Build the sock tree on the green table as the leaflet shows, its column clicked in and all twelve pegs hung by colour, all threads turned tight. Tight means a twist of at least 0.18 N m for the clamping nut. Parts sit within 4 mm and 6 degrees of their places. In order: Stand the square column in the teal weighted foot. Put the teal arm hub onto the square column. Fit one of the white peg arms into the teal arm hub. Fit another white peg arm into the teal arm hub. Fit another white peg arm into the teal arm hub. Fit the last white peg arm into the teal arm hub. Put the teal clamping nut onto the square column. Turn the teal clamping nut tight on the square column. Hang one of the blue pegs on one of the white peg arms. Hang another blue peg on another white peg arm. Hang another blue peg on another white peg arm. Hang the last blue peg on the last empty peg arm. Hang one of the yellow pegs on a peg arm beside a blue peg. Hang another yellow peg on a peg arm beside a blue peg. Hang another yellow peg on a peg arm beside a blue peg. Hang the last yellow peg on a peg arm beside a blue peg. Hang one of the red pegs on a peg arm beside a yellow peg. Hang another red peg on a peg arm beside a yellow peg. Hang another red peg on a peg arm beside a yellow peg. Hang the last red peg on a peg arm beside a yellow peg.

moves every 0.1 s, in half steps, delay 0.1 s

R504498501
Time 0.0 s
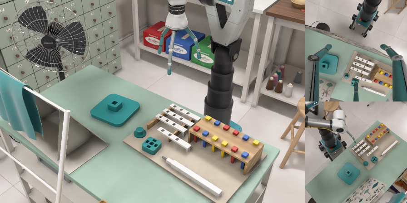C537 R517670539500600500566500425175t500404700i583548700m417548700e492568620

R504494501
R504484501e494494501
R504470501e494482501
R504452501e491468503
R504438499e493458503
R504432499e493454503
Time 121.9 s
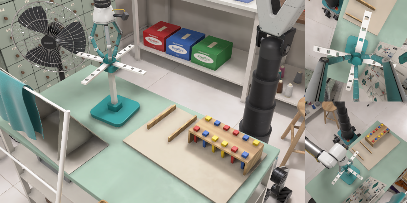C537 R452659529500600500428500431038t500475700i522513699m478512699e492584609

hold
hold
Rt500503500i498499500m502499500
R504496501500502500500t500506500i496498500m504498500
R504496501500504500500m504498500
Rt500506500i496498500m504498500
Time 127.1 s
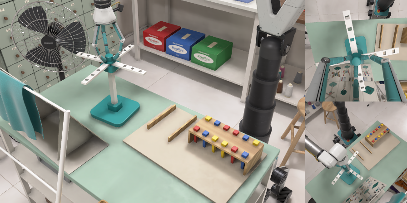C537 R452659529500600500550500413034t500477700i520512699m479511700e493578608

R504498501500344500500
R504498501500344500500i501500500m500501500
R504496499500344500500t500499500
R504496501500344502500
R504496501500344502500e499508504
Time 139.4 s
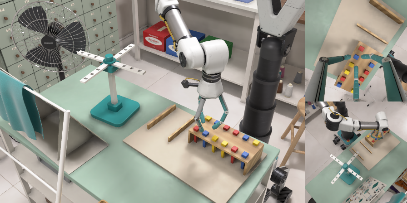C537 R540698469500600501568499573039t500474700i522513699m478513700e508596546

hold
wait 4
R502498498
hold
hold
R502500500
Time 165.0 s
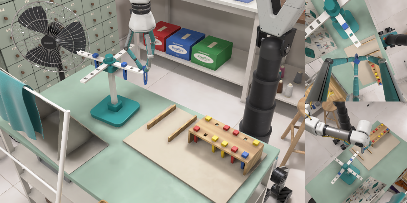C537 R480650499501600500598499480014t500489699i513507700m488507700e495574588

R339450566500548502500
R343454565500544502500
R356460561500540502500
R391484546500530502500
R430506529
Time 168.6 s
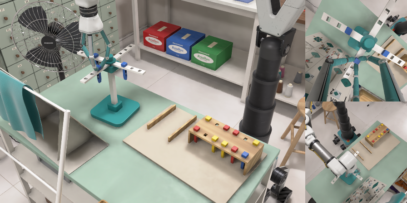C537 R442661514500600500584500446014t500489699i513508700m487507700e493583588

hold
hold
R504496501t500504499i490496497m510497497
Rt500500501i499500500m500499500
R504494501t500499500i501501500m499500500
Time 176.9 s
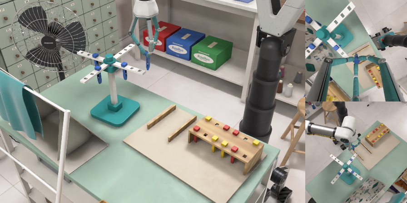C537 R484647522500600500595499470014t500488698i513507699m488507700e494574610

R374454623500544502500
R383462616502538502500
R412484591502528502500
R441506559502518500500
R471516530502510500500
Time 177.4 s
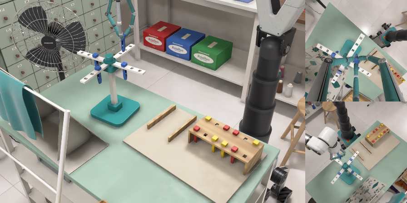C537 R463642542500600499585499448014t500488698i513507699m488507700e496575625

R487514514
hold
Ri481493493m519493493
hold
R504498499
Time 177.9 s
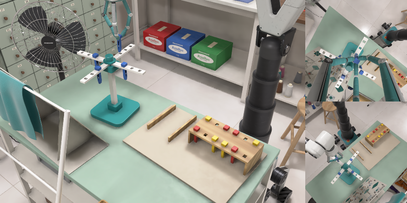C537 R461644544500600500584500446014t500488698i513507699m488507700e496576626

hold
R504498499
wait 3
R506498499
hold
hold
R504496499
hold
hold
R505498497
R507502495
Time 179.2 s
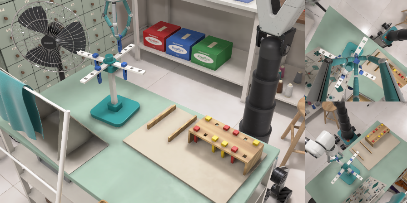C537 R461644544500600500584500446014t500488698i513507699m488507700e496576625

R507512497
R506520499
R504518501
hold
Rt500508498i480494493m519494493
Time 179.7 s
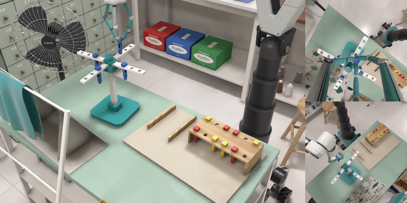C537 R461647543500600500584500446014t500488698i513507699m488507700e496577625

hold
hold
R504522501
R502548500
R502572502
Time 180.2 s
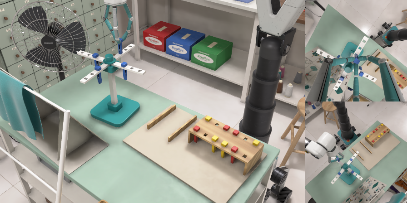C537 R461650543500600500584500446015t500488699i513508699m487507700e496578625

R502580502
R502560502
R504536501
hold
hold
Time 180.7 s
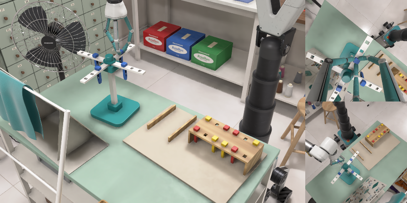C537 R461661544500600500584500446015t500488699i513508699m487507700e495582626

hold
R504496501t500506498i485495495m515495495
Rt500502500i495498499m505498499
R504494499t500499500i501500500m499500500
R504494499t500499500i501501500m499501500
R504492499t500498500i501501500m499501500
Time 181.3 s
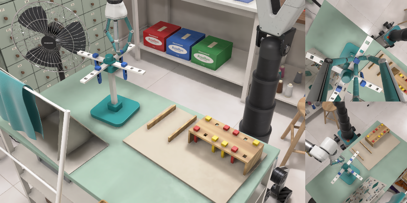C537 R461661544500600500584500446018t500487699i515508700m485508700e495582626

R504486499t500498500i502501500m499501500
R509464497500498500500t500494500i504503500m496503500e504484503
R518444491500494500500t500490500i508505499m492505499
R554456469500480500500t500491500i506504499
R593484443500466500500i504502500
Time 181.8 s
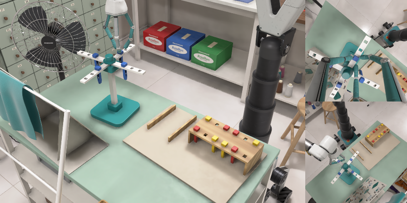C537 R463655542500600500586500449036t500476699i522512699m479512699e496579625

R625520420500452500500t500498500m499501500
R641542408500442500500
R648554405500434500500e487504433
R651560408500430500500
R651562408500428500500
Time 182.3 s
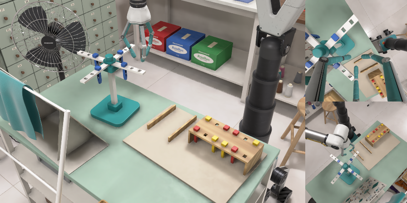C537 R488662526500600500599500484039t500475699i523513700m477513699e493579613

R651562408498426500500
R650562406498424498500
R650562406498424498500e502518379
R650562406500426500500e507522371
R650562406500428500500e517524363
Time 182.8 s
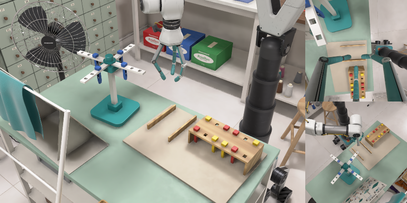C537 R516674508500600500594500533039t500475699i523513700m477513699e493582590

R651564408500430500500e526532360
R647566409498436500500e533540364
R626576424498444500500e537546378
R599586442498456498500e532554406
R561586464498470500500
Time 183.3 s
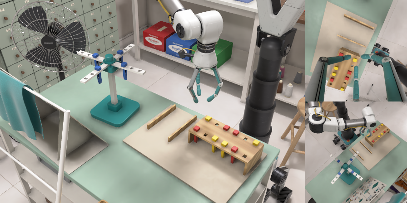C537 R542688491499600501573500568039t500475699i523513700m477513699e499589564

R533574483
R513548494
hold
hold
hold
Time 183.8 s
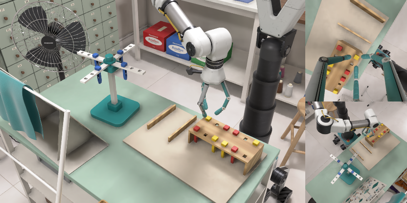C537 R545698489500600500568500573039t500475699i523513700m477513699e501594559

hold
hold
R502524500t500504500i495497499m504498500
R502544500i495497499
R504550501i495498500m504498500
R504536499t500504500i497498500m504498500
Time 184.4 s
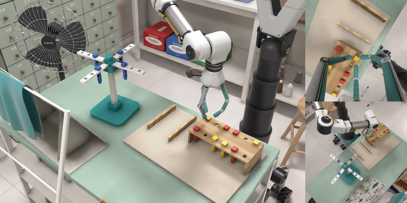C537 R545703489500600500568500573030t500478699i518510699m481511699e501597559

Ri497498500m504498500
Rt500504500i496498500m504498500
Rt500504500i496498500m504498500
R502500500i496498500m504498500
Rt500504500i501500500m504497500
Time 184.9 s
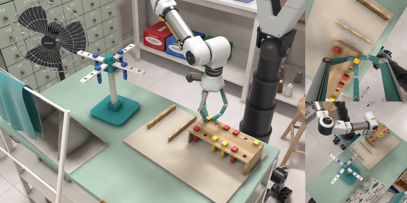C537 R545706489500600500568500573020t500484699i515508700m486508700e501599558

Rt500504501i501501500m499500500
Rt500499500i498499499m501499499
R502494500t500503498i490495497m507496497
R504470501t500508496i485492495m514492495
R504438499t500508497i488494496m512494496
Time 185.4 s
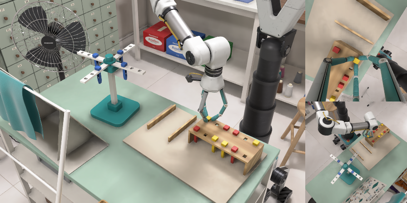C537 R545705489500600500568500573016t500486698i513507699m487507699e501598558

R504398499t500506498
R502370500
R498350502e493420529
R487344506500498500500e491416541
R452354518500496500500
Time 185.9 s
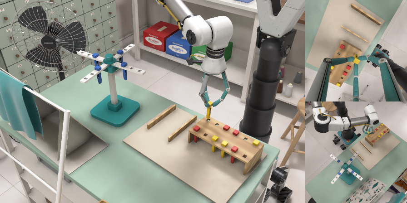C537 R545682489500600499568501573016t500487698i513507699m487506699e500586562

R413370532502494498500
R379390544502490498500i488494496m513495496
R357404553502490498500
R351412556500488500500
R349414556500488500500i488495496m511495496
